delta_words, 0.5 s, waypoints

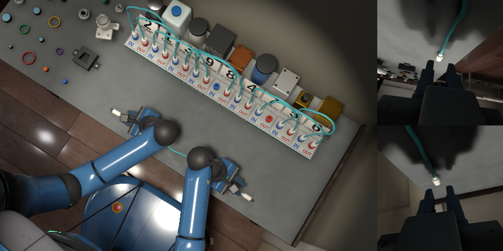R 152 1435 42, 56 76 -33, 55 -5 83, 23. L -197 1434 265, -55 77 33, -47 4 -88, 24. Base. Camera 1497, 0 99 17, 100 0 0

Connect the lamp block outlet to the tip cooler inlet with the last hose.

R left 4 down 4 near 5 tipnear 3 ccw 2 tipright 1 L left 11 down 5 cw 2 tipleft 4 B500500500
